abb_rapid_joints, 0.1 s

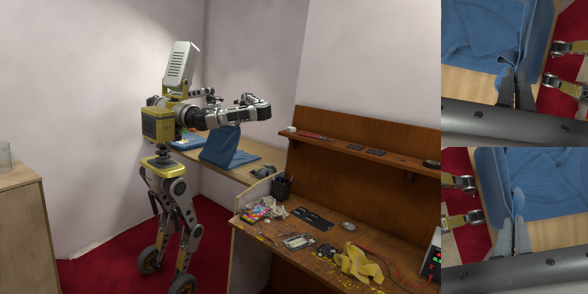R joints 109 50 -97 109 113 -76 -33, 420 -134 1089, 3 34 -94, 100 0 3, 4. L joints 91 36 -75 106 100 -85 -19, 419 53 1088, 3 -34 -94, -100 0 -3, 4. Torso joints 444. Base. Camera -813 -1168 1492, 69 65 -32, 70 -71 6
T_ROB_R: MoveAbsJ [109.2,50.3,-97.0,108.7,113.2,-75.7,-33.2], vmax, fine, tool0;
T_ROB_R: g_MoveTo 4.0;
T_ROB_L: MoveAbsJ [91.2,35.7,-75.1,105.7,100.2,-85.1,-19.1], vmax, fine, tool0;
T_ROB_L: g_MoveTo 4.4;
Set_torso [444.4];
Set_base [0.0,0.0,0.0];

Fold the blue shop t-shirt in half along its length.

T_ROB_R: MoveAbsJ [106.6,48.1,-97.3,103.5,109.9,-73.8,-36.9], vmax, fine, tool0;
T_ROB_R: g_MoveTo 0.0;
T_ROB_L: MoveAbsJ [90.3,34.1,-76.5,100.6,96.8,-83.1,-23.3], vmax, fine, tool0;
T_ROB_L: g_MoveTo 6.1;
